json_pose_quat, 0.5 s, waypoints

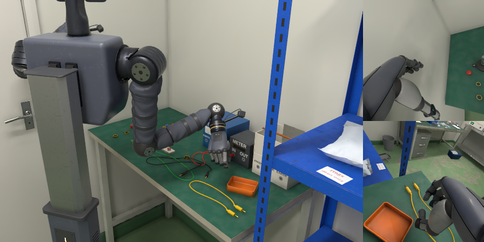R 209 -486 118, -5 -32 -95, -100 -3 7, 10, tips 17 29 107, 18 65 108, 6 44 74, -10 40 66, -22 40 59. L 561 253 403, 0 0 -100, -100 0 0, 96, tips 15 12 123, 21 -106 124, 4 -106 125, -13 -107 122, -28 -104 102. Base. Camera -917 -641 785, 88 27 -39, 29 -96 0
{"right": {"position": [0.209, -0.486, 0.118], "rotation": [0.136, 0.710, -0.684, 0.093], "gripper": 0.010, "thumb": [0.017, 0.029, 0.107], "index": [0.018, 0.065, 0.108], "middle": [0.006, 0.044, 0.074], "ring": [-0.010, 0.040, 0.066], "little": [-0.022, 0.040, 0.059]}, "left": {"position": [0.561, 0.253, 0.403], "rotation": [0.000, 0.707, -0.707, 0.000], "gripper": 0.096, "thumb": [0.015, 0.012, 0.123], "index": [0.021, -0.106, 0.124], "middle": [0.004, -0.106, 0.125], "ring": [-0.013, -0.107, 0.122], "little": [-0.028, -0.104, 0.102]}, "base": [0.000, 0.000, 0.000]}

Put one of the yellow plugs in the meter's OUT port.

{"right": {"position": [0.119, -0.532, 0.032], "rotation": [0.157, 0.478, -0.864, 0.024], "gripper": 0.011}, "left": {"position": [0.561, 0.252, 0.403]}}
